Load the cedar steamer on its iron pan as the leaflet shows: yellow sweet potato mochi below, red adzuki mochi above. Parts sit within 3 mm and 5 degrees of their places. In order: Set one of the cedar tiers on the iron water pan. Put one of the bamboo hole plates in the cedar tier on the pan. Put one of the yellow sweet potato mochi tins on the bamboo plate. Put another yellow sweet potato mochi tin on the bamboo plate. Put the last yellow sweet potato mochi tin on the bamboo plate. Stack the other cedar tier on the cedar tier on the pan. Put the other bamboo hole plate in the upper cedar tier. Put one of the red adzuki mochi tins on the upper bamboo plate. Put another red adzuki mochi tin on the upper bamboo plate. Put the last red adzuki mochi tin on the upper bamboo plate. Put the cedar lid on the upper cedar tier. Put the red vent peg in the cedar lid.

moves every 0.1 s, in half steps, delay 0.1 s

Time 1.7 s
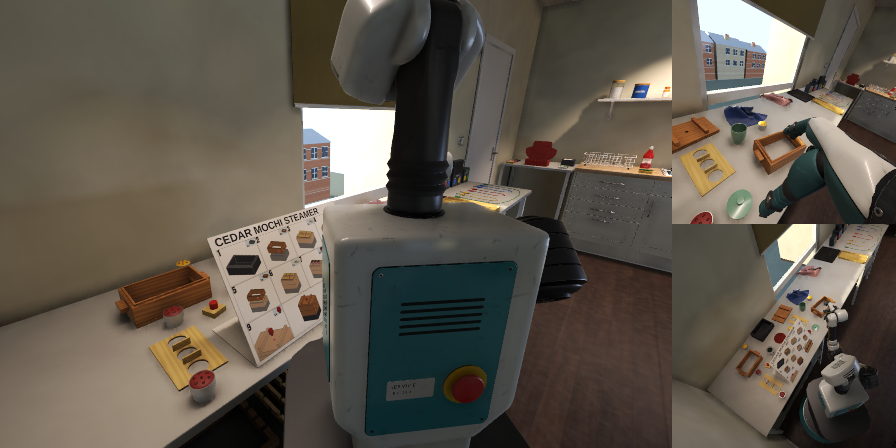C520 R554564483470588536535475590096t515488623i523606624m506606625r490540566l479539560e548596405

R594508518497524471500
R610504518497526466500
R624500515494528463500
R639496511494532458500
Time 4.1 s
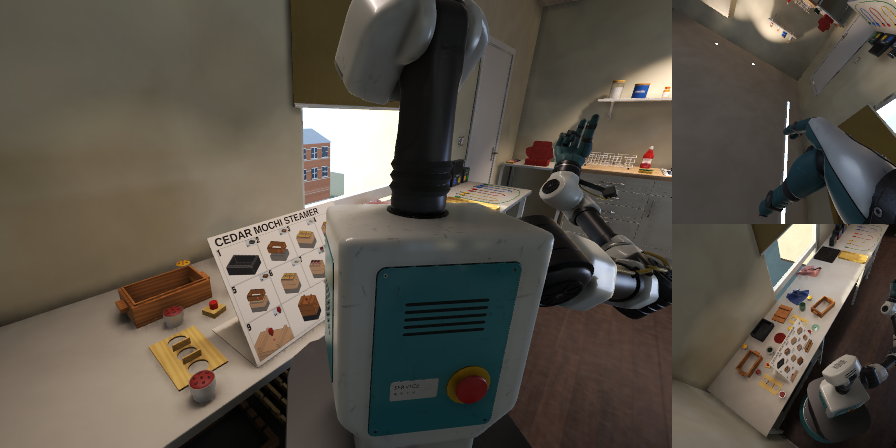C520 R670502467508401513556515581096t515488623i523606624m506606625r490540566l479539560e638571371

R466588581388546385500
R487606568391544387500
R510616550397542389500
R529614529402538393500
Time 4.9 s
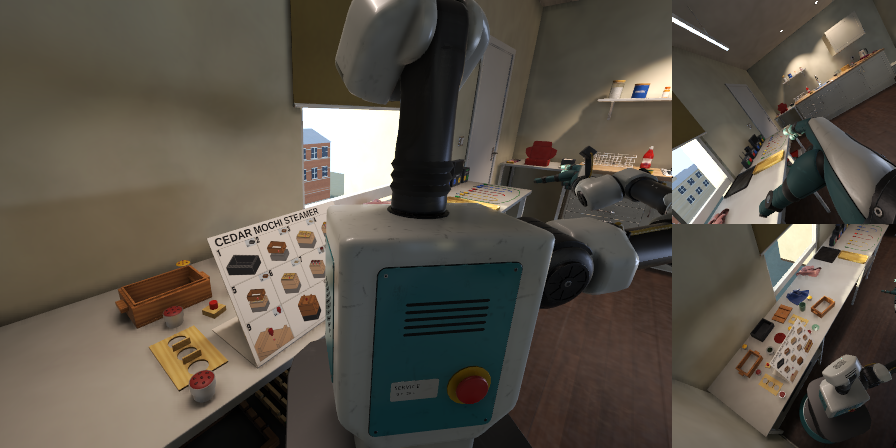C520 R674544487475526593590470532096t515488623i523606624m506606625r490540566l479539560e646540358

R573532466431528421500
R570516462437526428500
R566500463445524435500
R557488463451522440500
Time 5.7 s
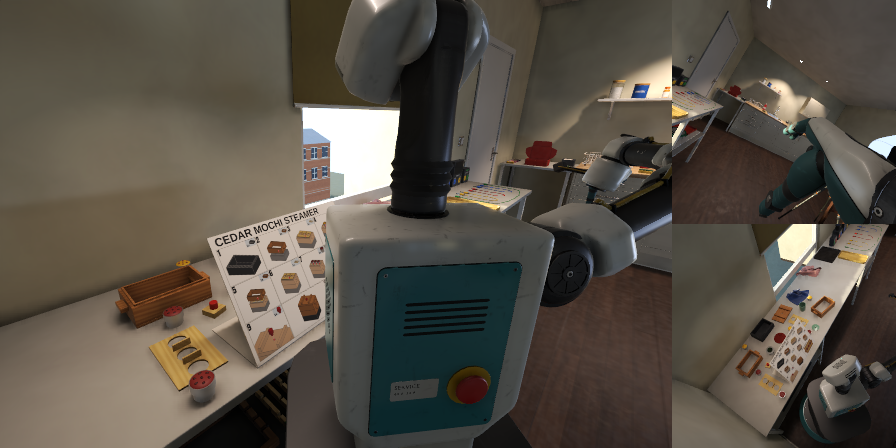C520 R701549474546573551557432546096t515488623i523606624m506606625r490540566l479539560e641518362

R518478484481510477500
R509484489487506484500
R503488493
hold
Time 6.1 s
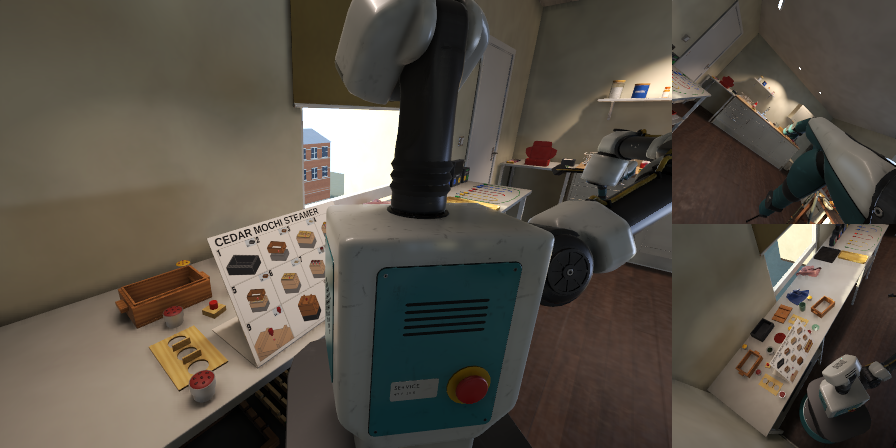C520 R705546471559571540550430551096t515488623i523606624m506606625r490540566l479539560e639514364

hold
hold
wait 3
R493494495
hold
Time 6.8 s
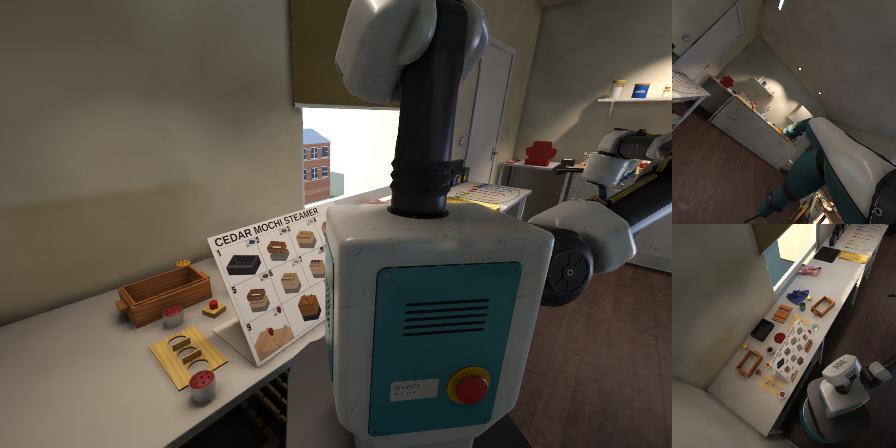C520 R705546471559571540550430551096t515488623i523606624m506606625r490540566l479539560e639514364

hold
hold
R477494503494496500500t500504501i500494501m500495500
R454494511487490499500t500512501i500485501m500488500
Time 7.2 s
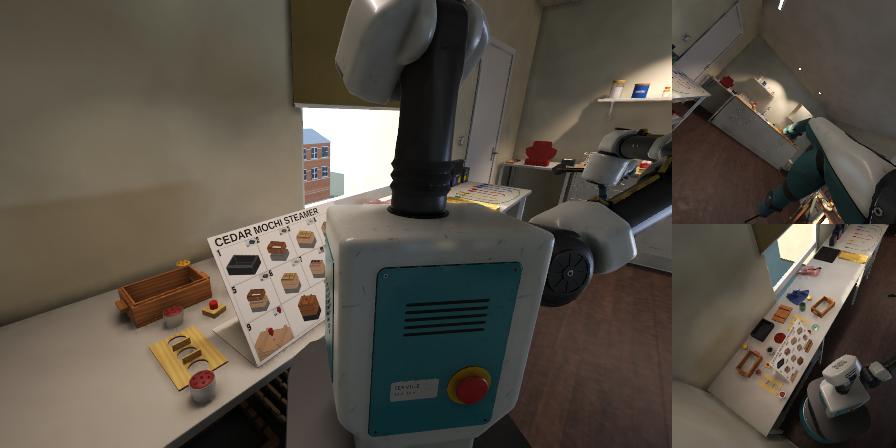C520 R704546471559571540550430551096t515488623i523605624m506606625r490540566l479539560e639515364

R427492519480482500500t500512501i500486501m500488500
R412494524478476501500t500513500i501489500m500488500
R406494528475474503500t500512500i501489500m500488500
R413494526478476501500t500513500i500489500m500488500
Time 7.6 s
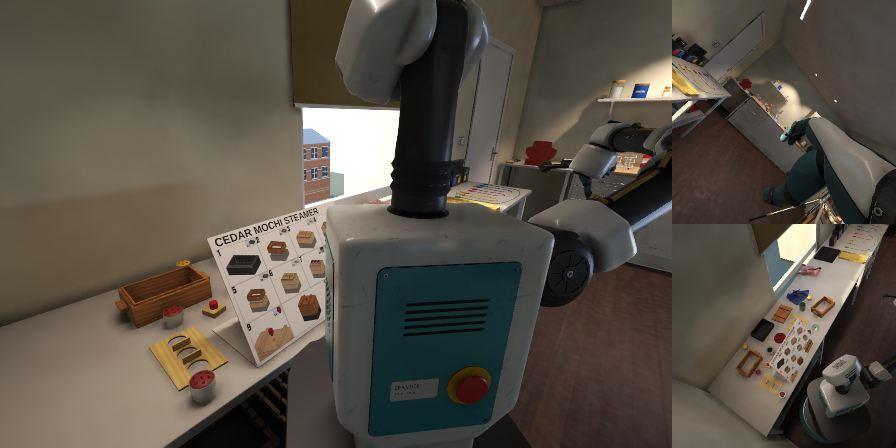C520 R691545475554576537543437565071t515503624i524588626m506591625r490540566l479539560e638512363

R443496517484484502500t500513500i500489500m500488500
Rt500510500i500495500m500493500
R494498498t500503500i500496500m500495500
Rt500502500m500496500
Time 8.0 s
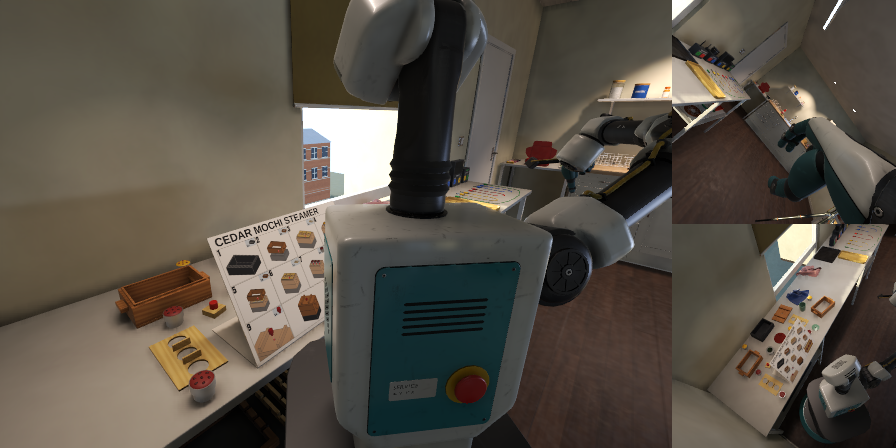C520 R682545478550580534538444574044t515518624i524577626m506578625r490540566l479539560e635507365

Rt500505499i500495499m500496499r500500499l500500499
Rt500503499i500497499 B499499503
Rt499500500i500501500m501500500r500501500 B497495510
Rt500498501m500501501 B493490521
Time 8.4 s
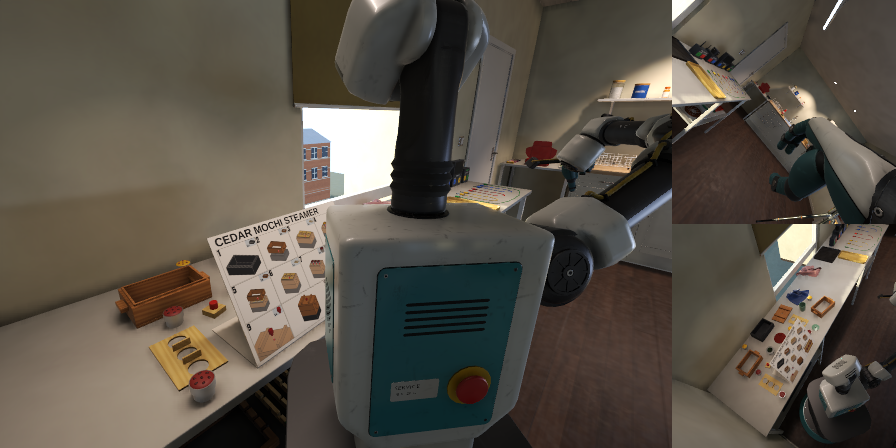C520 R681545479550580535537444574037t515521624i524572625m506574625r490540566l478539559e636508365

Rr500500501l500500501 B489485533
B486480544
B483475553
B481471561
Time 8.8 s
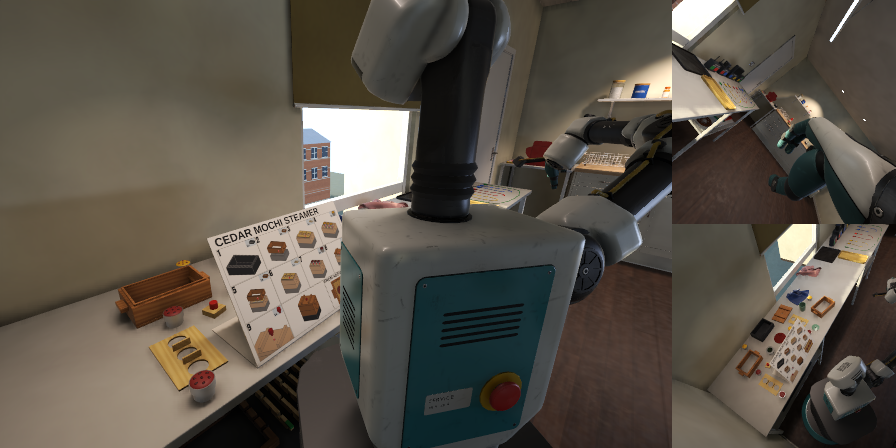C520 R673545490546580540530444578041t515519625i524575625m506575626r490540566l478539560e638508372

B479469568
B478466573
B477464576
B476464576
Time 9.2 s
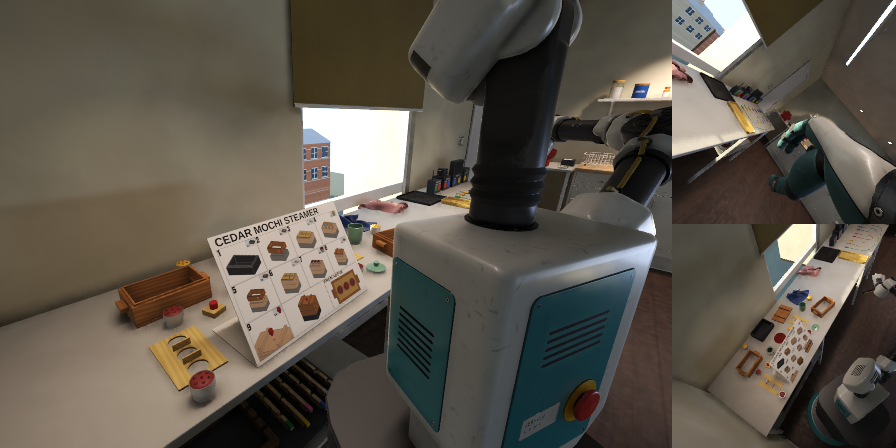C520 R653545510537580548514444582041t515519625i524575625m506575626r490540567l478539560e642508387

B476464577
B478466573
B479468569
B481471562
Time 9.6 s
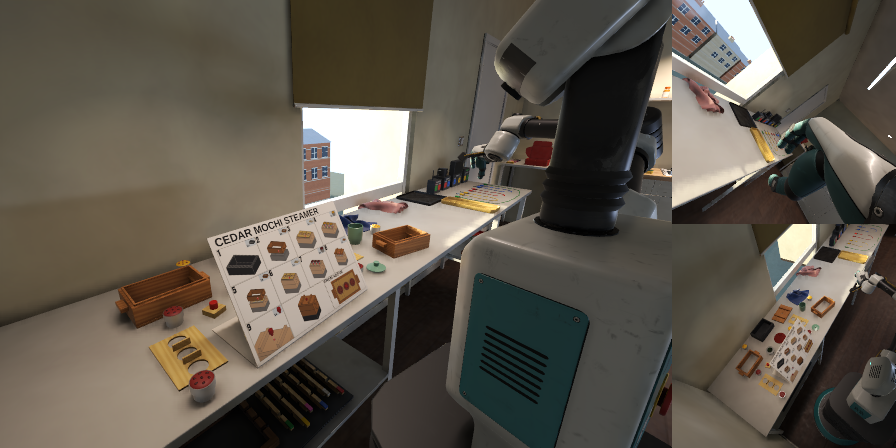C520 R628545527526580555496444583041t515519625i524575625m506575626r490540567l478539560e643508404

B483474555
B486479544
B489484535
B492490524
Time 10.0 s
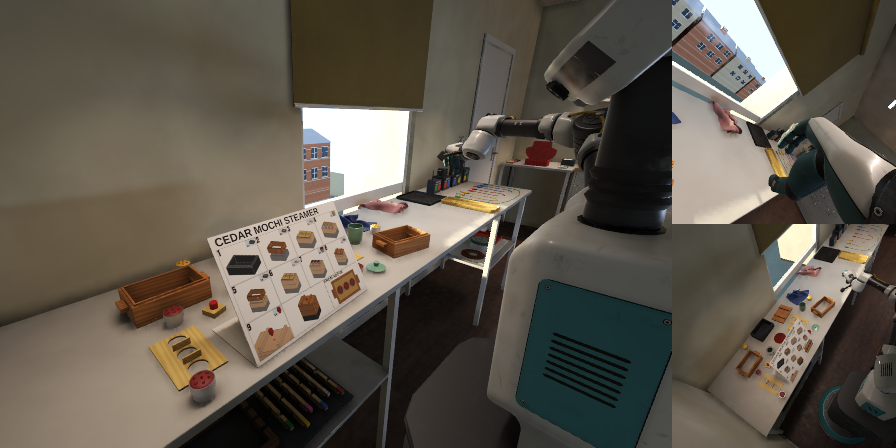C520 R608545536518580558484444582041t515519625i524575625m506575626r490540567l478539560e641507417

B496495512
hold
hold
hold
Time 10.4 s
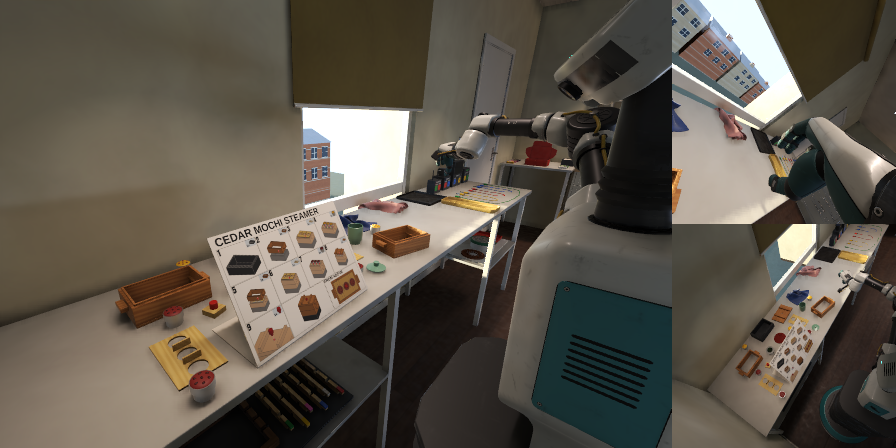C520 R603545537516579559481444581041t515519625i524575625m506575626r490540567l478539560e641507421

hold
hold
hold
hold
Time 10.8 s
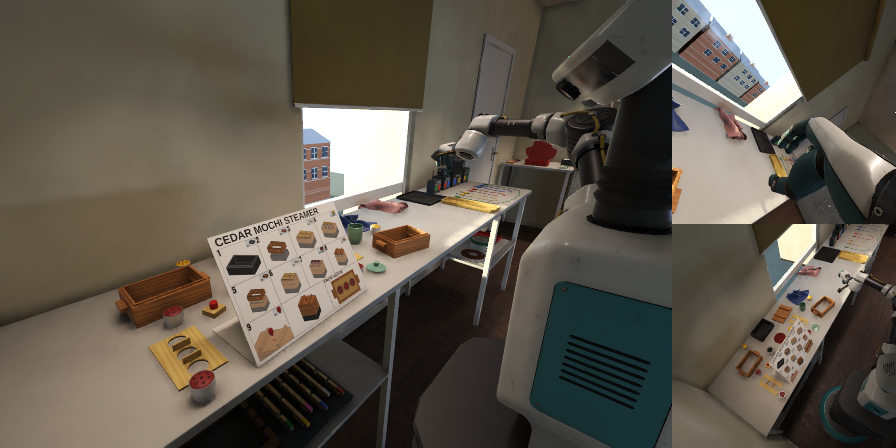C520 R603545537516580558481444581041t515519625i524575625m506575626r490540567l478539560e641508421

hold
R498498496
R498510496e500518504
R499528498e501538506
R499550498e504558507
R499558498499500498500e506566508
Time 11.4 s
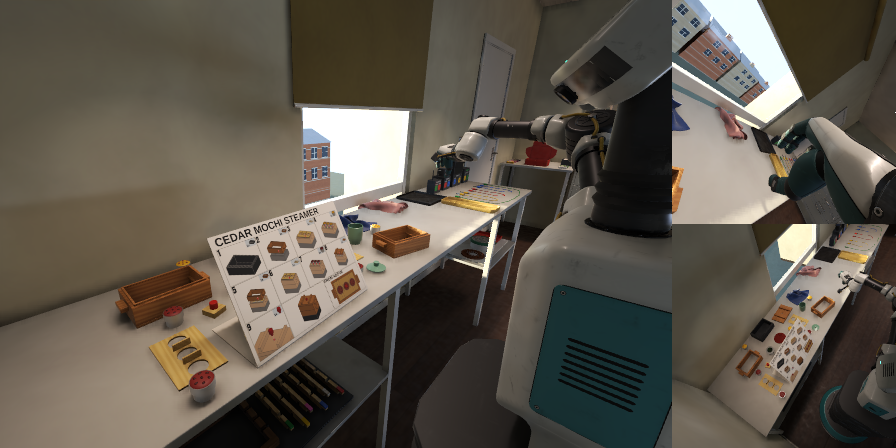C520 R603548537516580558481444581041t515519625i524575625m506575626r490540567l478539560e641510421

R498554496e508566507
R498548496e507566505
R498540496e509568504
R500536496e513572504
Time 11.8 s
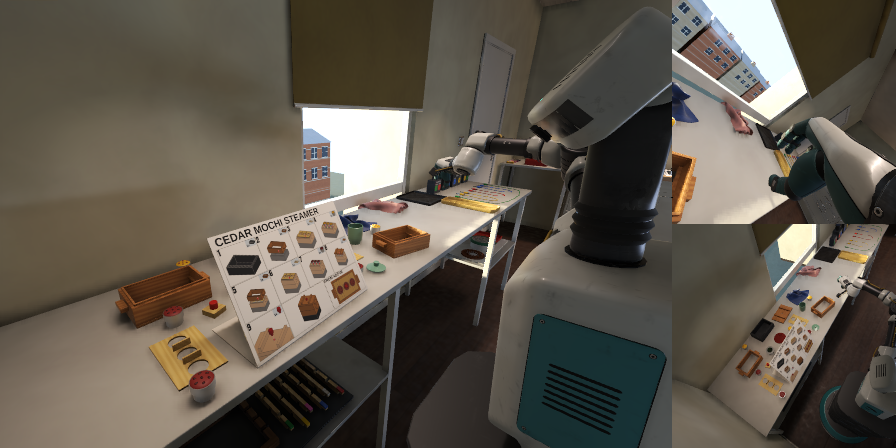C520 R603559537516580558481445581041t515519625i524575625m506575626r490540567l478539560e642522422

R502530495501500502500e515576503
R504514494e514556502
R502498495e507528501
Re503504501
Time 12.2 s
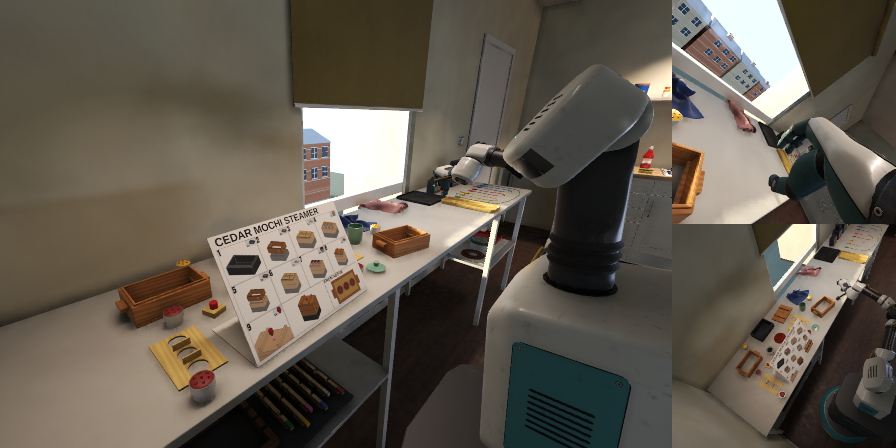C520 R603566537516580558481445581041t515519625i524575625m506575626r490540567l478539560e644534423

hold
R500498496
hold
E497499
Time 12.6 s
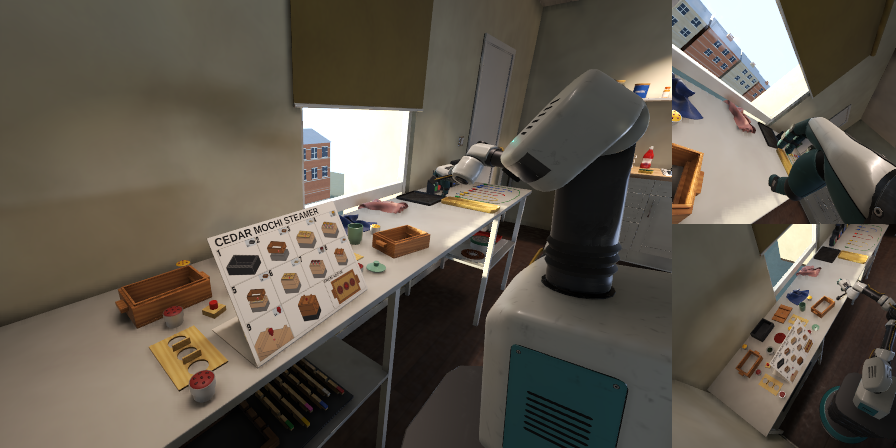C520 R603565537516580558481444581041t515519625i524575625m506575626r490540567l478539560e645534422

E480493
E451483
E416471
E384460
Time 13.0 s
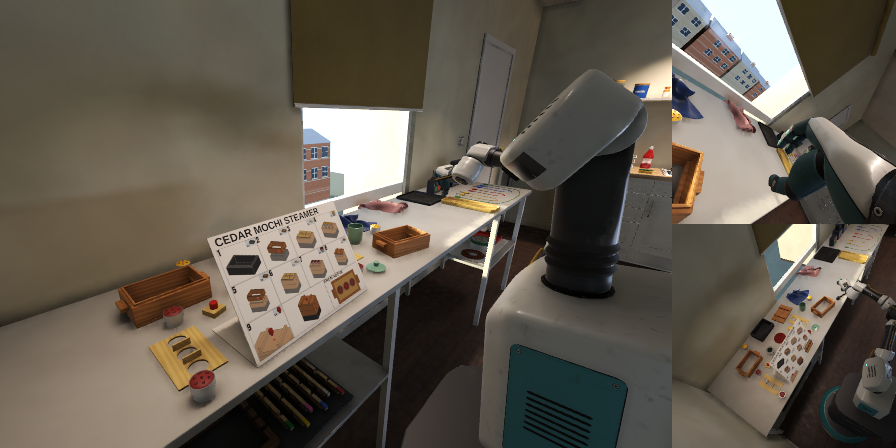C520 R603565537516580558481444581041t515519625i524575625m506575626r490540567l478539560e645535423

E361451
E348446
E348446
E361452
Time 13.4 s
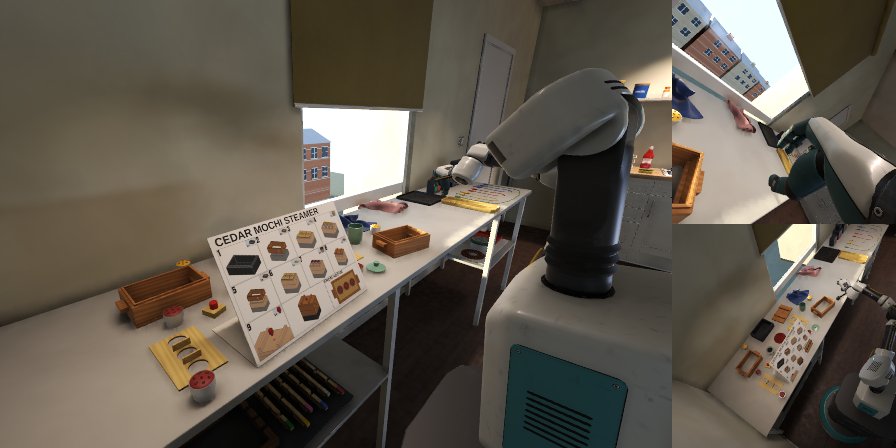C520 R603565537516580558481444581041t515519625i524575625m506575626r490540567l478539560e645535423

E386460
E420472
hold
hold
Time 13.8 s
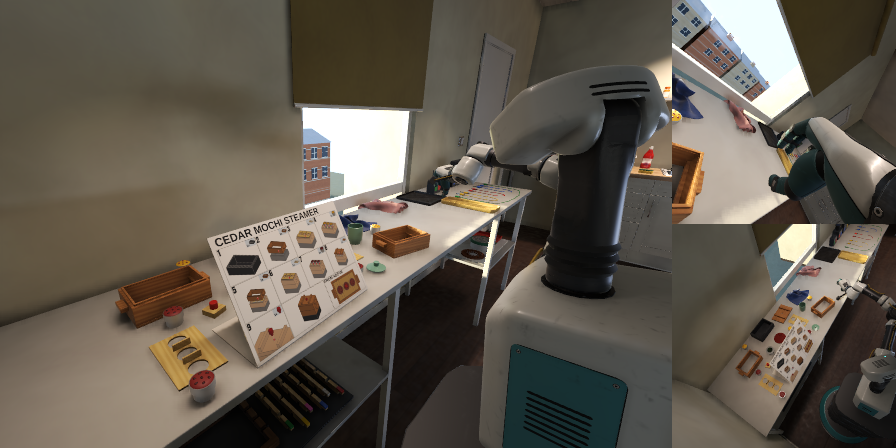C520 R603565537516580558481444581041t515519625i524575625m506575626r490540567l478539560e645535423

hold
hold
hold
hold
hold
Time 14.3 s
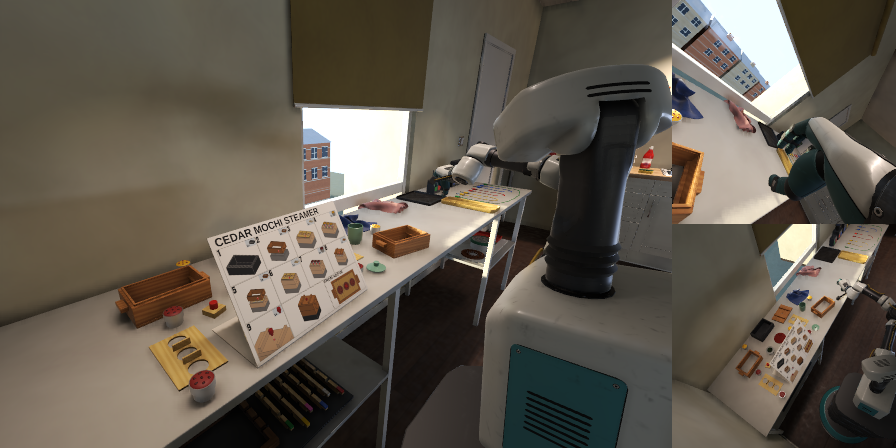C520 R603565537516580558481444581041t515519625i524575625m506575626r490540567l478539560e645535423

R485516489498496496500
R469536484495490492500
R448562476491484489500
R436576472489480485500
R426588469487478483500
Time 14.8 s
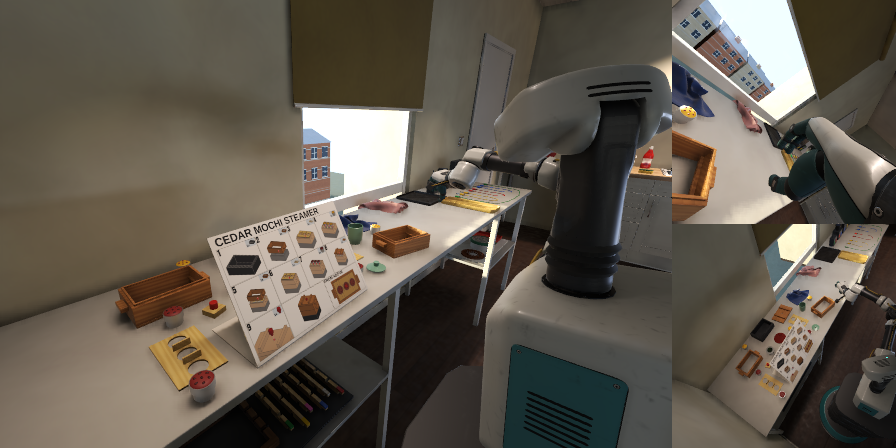C520 R598572535516581557475448581041t515519625i524575625m506575626r490540567l478539560e643535423

R424592469485478481500
R426592469485478483500
R432588471487478483500
R450578477491484489500
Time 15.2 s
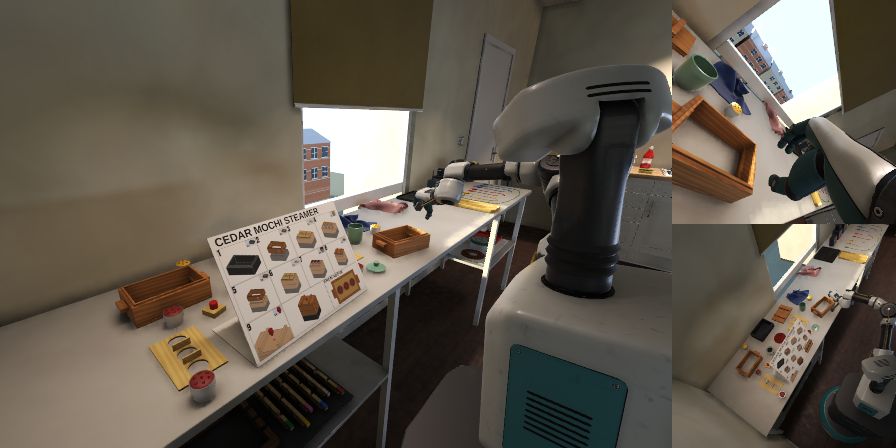C520 R584589530518584552458459581041t515519625i524575625m506575626r490540567l478539560e633529427

R471566484
R489540491498496498500
hold
hold
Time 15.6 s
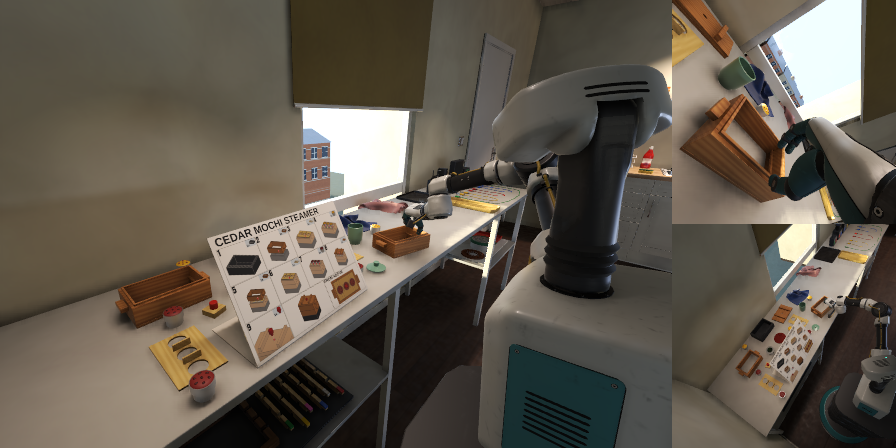C520 R577603527519585549450465579041t515519625i524575625m506575626r490540567l478539560e623528431

R500494496
hold
hold
R500510498
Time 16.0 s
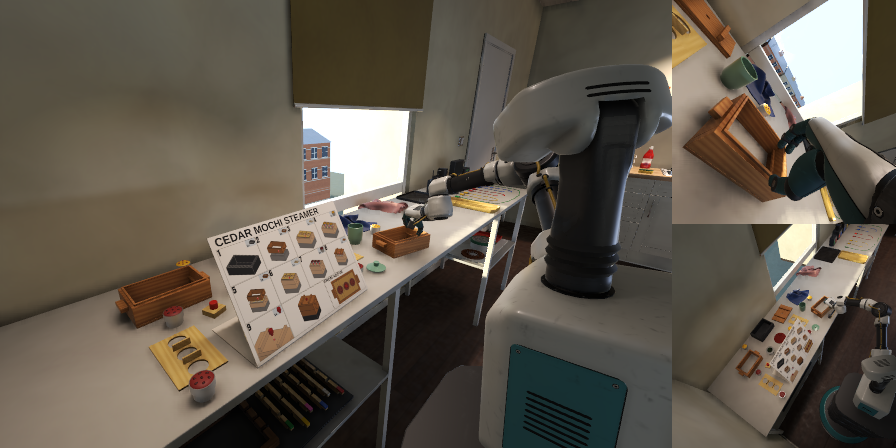C520 R578603527519585549449465579041t515519625i524575625m506575626r490540567l478539560e623528431

R500526498
R500544498498502500500
R500550498
R502550498
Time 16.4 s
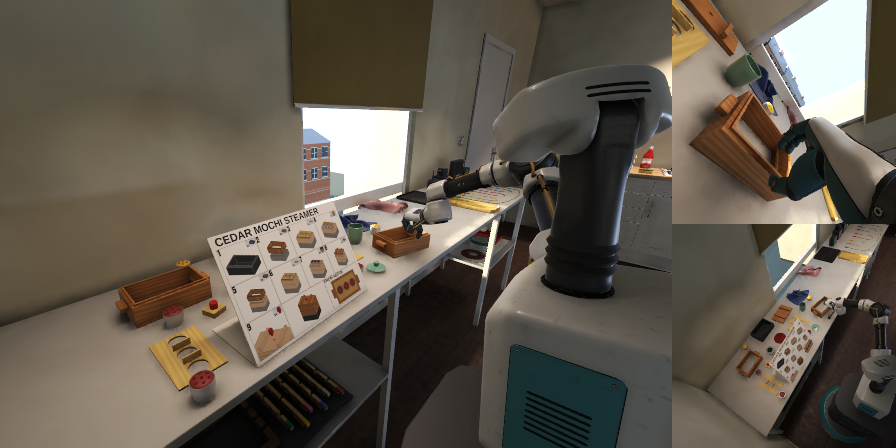C520 R577608527519585549449466579041t515519625i524575625m506575626r490540567l478539560e620529432

R502546498
R502538496
R500528496
R498512496
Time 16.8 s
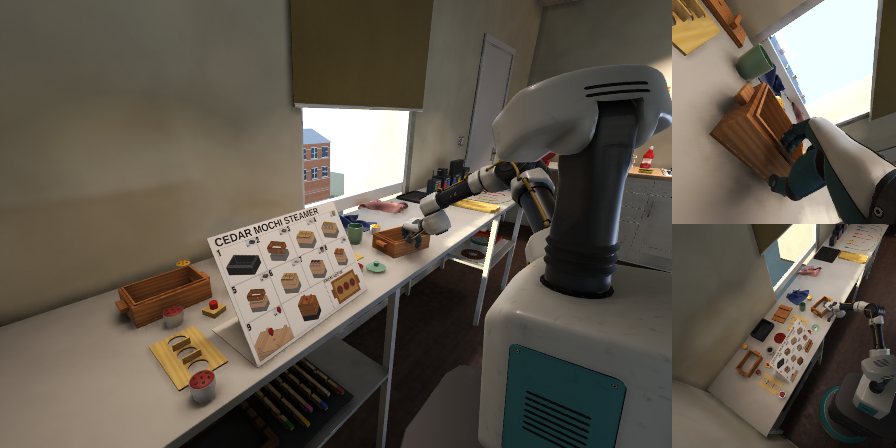C520 R578617527519585548450466580041t515519625i524575625m506575626r490540567l478539560e614531435

hold
hold
R502496496
hold
Rt500506500i500495500m500494500
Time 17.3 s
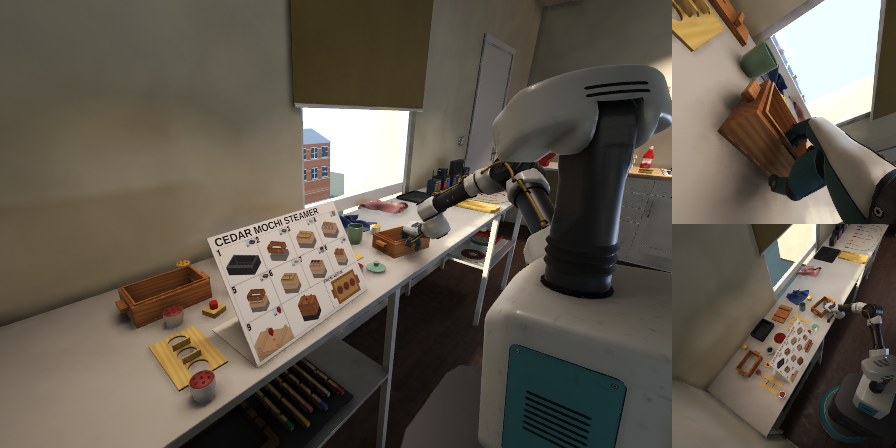C520 R577620527519585548450466580041t515519625i524575625m506575626r490540567l478539560e612531435

hold
Rt500506500i500495500m500494500
Rt500505500i500495500m500494500
Rt500505500i500495500m500494500
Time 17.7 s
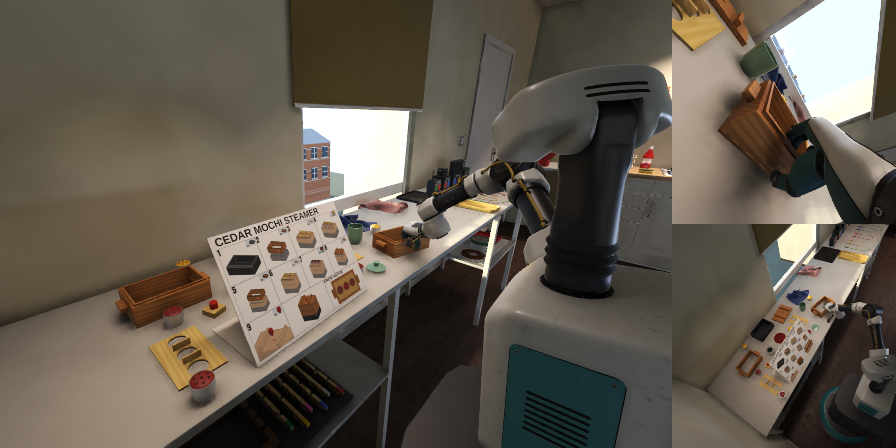C520 R578620527519585548450466580028t515525625i524569625m506568626r490540567l478539560e612531435

Rt500505500i500495500m500494500
Rt500505500i500495500m500494500
Rt500505500i500495500m500494500
Rt500505500i500494500m500499500
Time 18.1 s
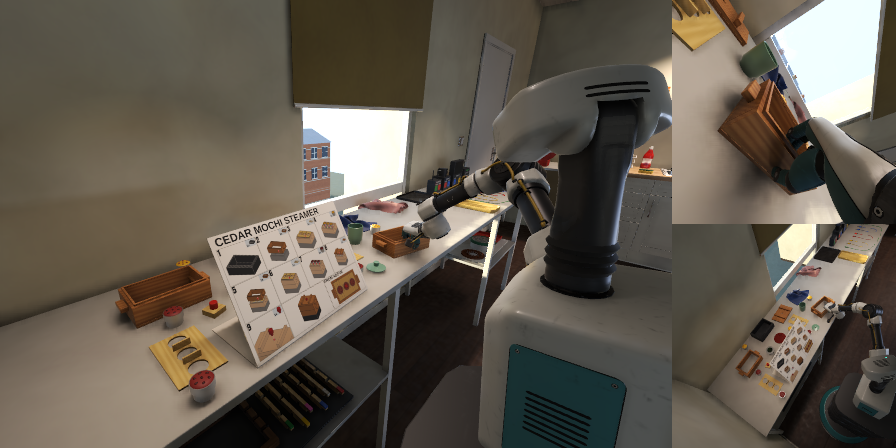C520 R578620527519585548450466580015t515532625i524563626m506561626r490540567l478539560e612531435

Rt500501500i500494500m500500499
Rt500507498i499497499m500495498r500500499l501500499
Rt501518493i498494497m500488495r500500497l501500497
Rt503527489i498490495m499484493
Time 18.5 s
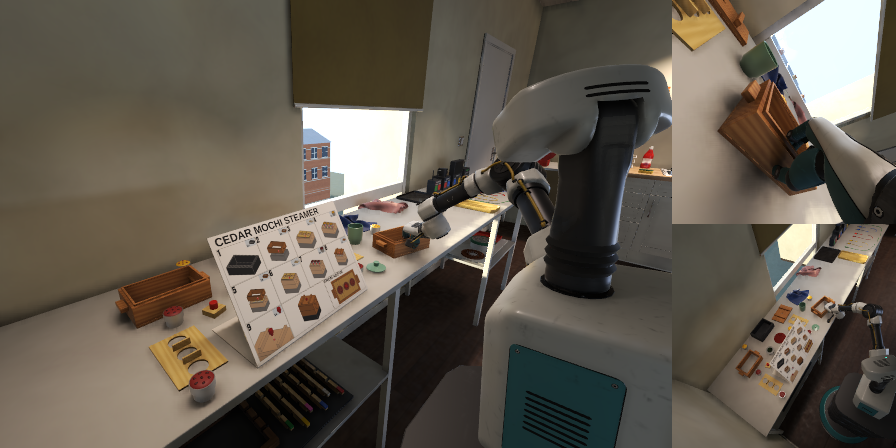C520 R578620527519585548450466580010t515534625i523558625m506560626r490540566l479539559e612531435

Rt503525490m499486493r500500497l501500497
Rt503525489i498489495m499484492r500500497l501500497
Ri498489496r500500497
R500480496m498485493r500500497l500500498
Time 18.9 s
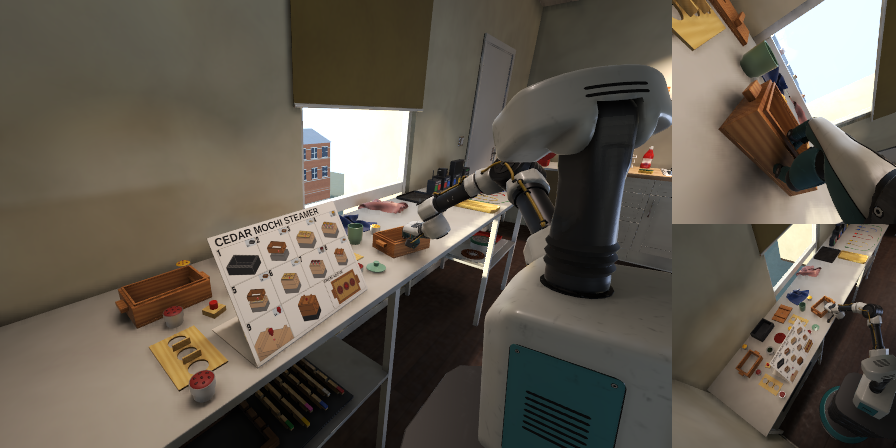C520 R578620527519586548450466580007t515536624i523557624m507559626r490540562l479539555e612531435

R500456496t503524490r500500497l500500498
R497426488502504502500
R492400478502508502500t503522491i498489496m500485493r500501498l500501498
R486382469502514500500
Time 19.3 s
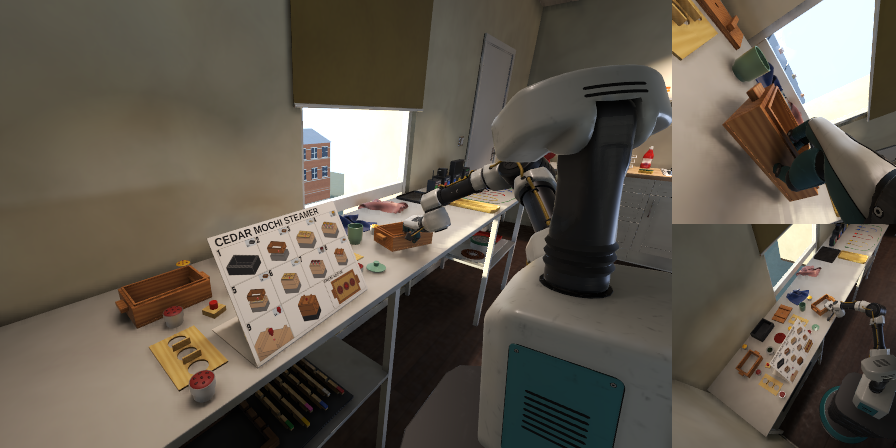C520 R577612527520585548451466580007t516536624i523558625m505559626r491540559l479539553e616530433

R483372465500516500500t502521492i498490496m500487494r499501498
R481370461500516500500t501520492r499501499l500501499
R481372461500516500500
R481378463500516500500t501519493i499491496r500501499l500501499
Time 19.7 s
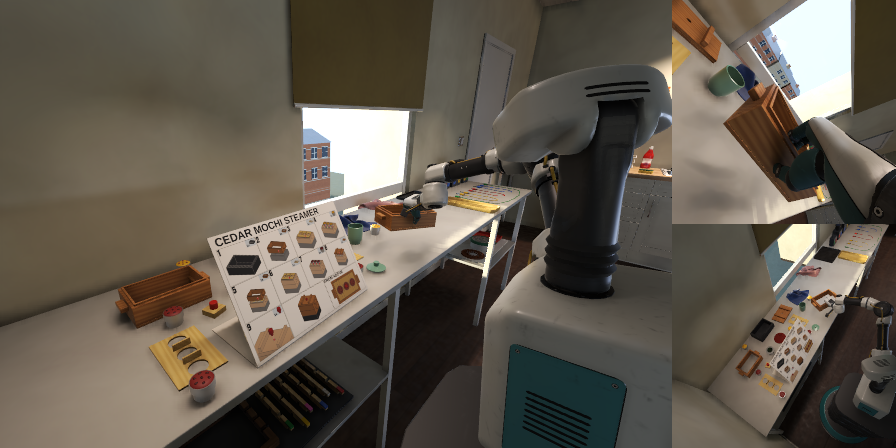C520 R574589520524585546459466585007t516536624i523558625m505559626r490541557l479541552e622521427

R484384467500516500500
R488412475502512500500
R495450484t501521492i499490496r500502499
hold
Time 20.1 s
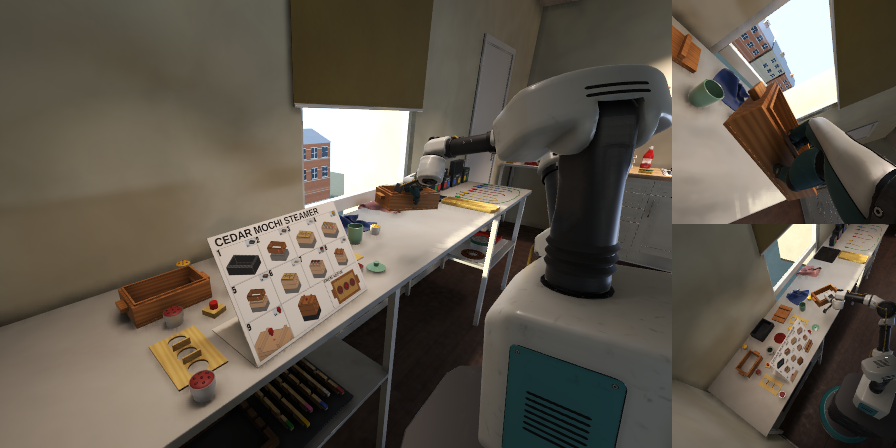C520 R572570515529585544467466588008t515536624i523558625m505558626r490542556l478541551e620511419

hold
R500496498
hold
B504501506
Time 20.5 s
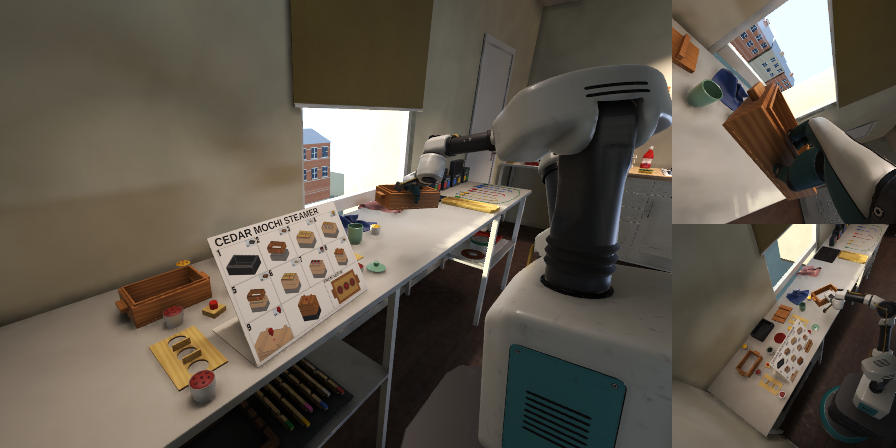C520 R572570515529585544467466588008t515536624i524558625m505559626r490543556l478541551e620510419

B512502517
B521503531
B530504543
B536506552
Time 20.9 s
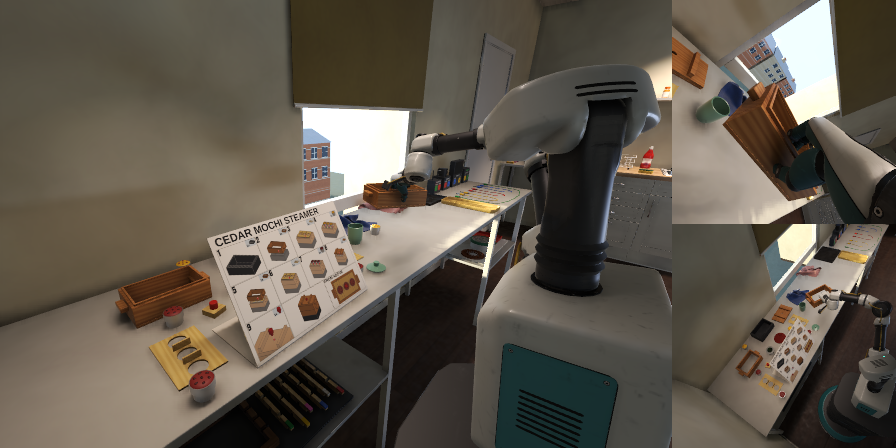C520 R556569517526585546462465586008t515536624i524558625m505559626r490543556l478541551e612510423

Rm500486493 B542508561
B546509567
B547509569
B547509570
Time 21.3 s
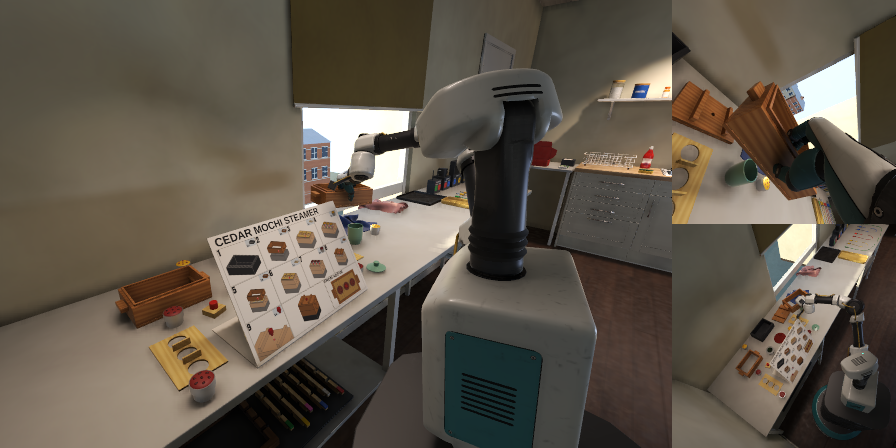C520 R506570520518585549448466578008t515536624i524558625m505559626r490543556l478541551e580510436

B546509569
B544508564
B539507557
B532506547
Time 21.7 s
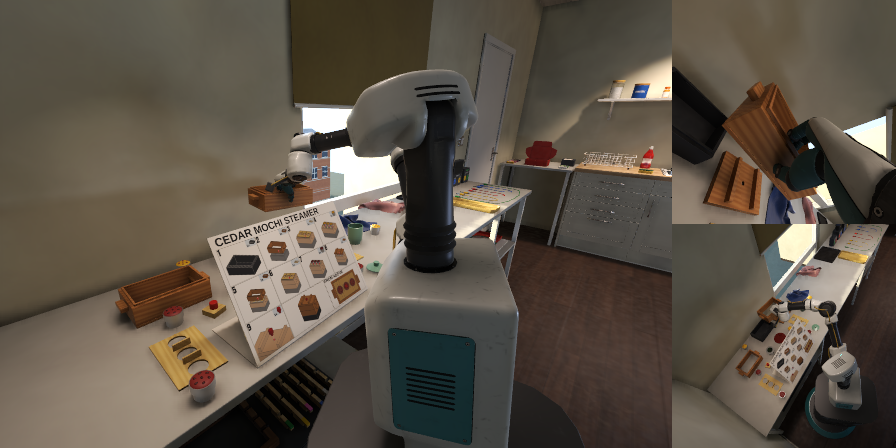C520 R453570513508585552434466567007t515536624i524558625m505559626r490543556l478541551e541510445

B525505536
B516503524
B507501511
hold
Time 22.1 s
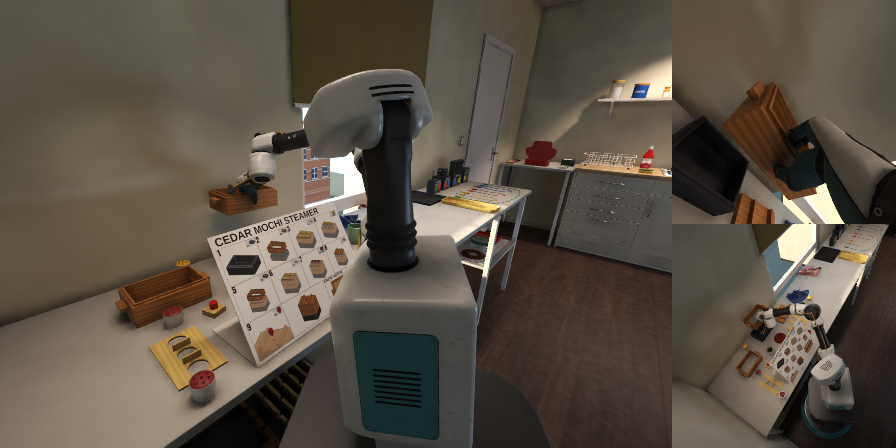C520 R427570506503585553428466560007t515536624i524558625m505559626r490543556l478541551e519510447

hold
hold
hold
hold
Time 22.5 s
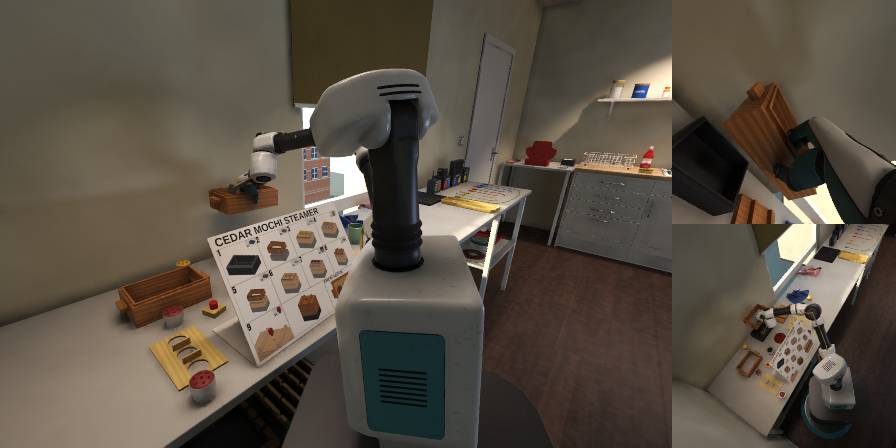C520 R428569506503585552428466560007t515536624i524558625m505559626r490543556l478541551e518510447

hold
hold
hold
R502516496
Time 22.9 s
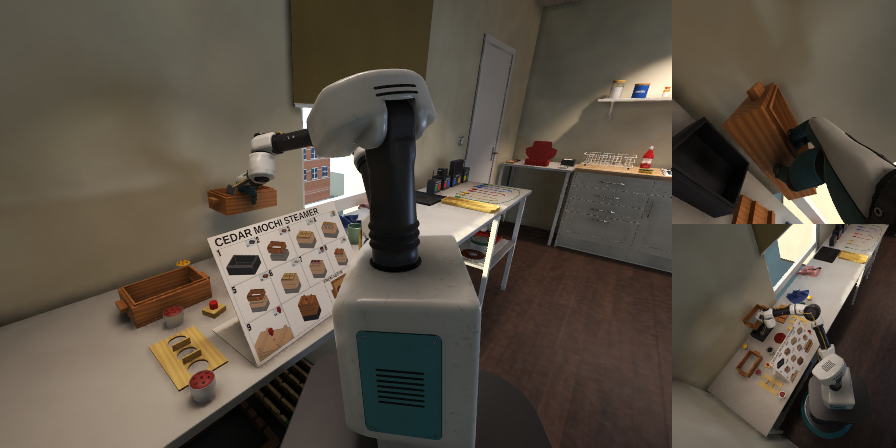C520 R428569506503585552428466560007t515536624i524558625m505559626r490543556l478541551e517510447

R501540494
R499570493503498499500
R501584494
R501596494504498497500
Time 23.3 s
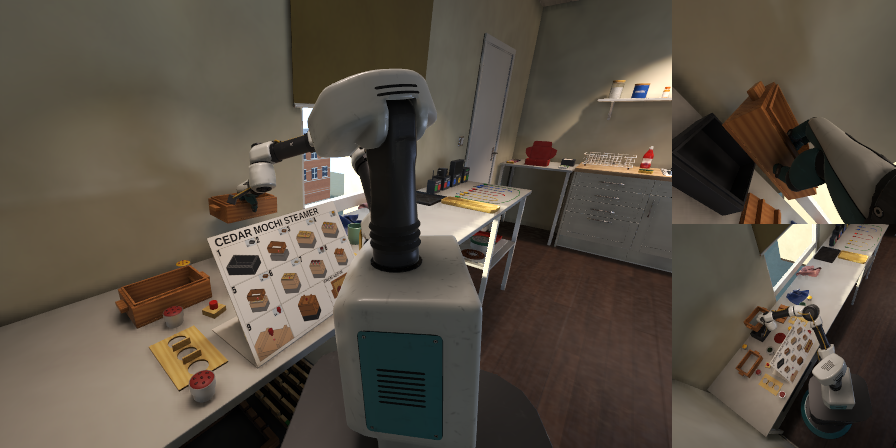C520 R427579506503585553427466559007t515536624i524558625m505559626r490543556l478541551e515511448

R501594494
R501580494
R501560494
R503532495
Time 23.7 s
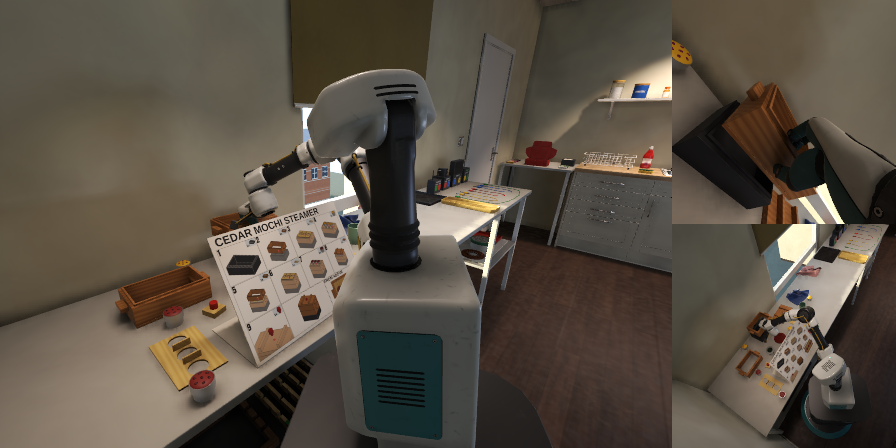C520 R427596505504584554427466559007t515536624i524558625m505559626r490543556l478541551e508516449

R502510496502500501500t500521492i498491497m500485492
R502496496
hold
R502494496
